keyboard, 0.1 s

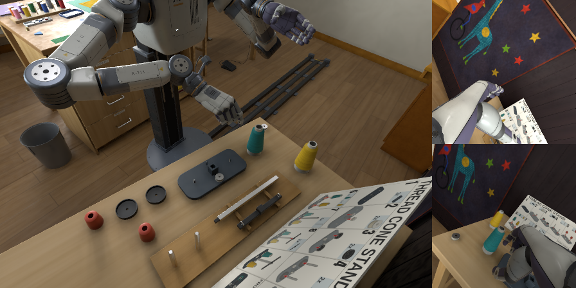R 59 498 572, 36 93 -6, 76 -34 -55, 33, tips 15 13 125, 16 80 126, 6 44 74, -10 40 66, -21 39 59. L 225 253 708, -4 2 -100, -97 -22 4, 96, tips 15 12 123, 21 -106 124, 4 -106 125, -13 -107 122, -28 -104 102. Base. Camera 601, 2 73 69, 100 -2 0

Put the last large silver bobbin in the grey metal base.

R> d5 r1 w8 i3 e3 l1
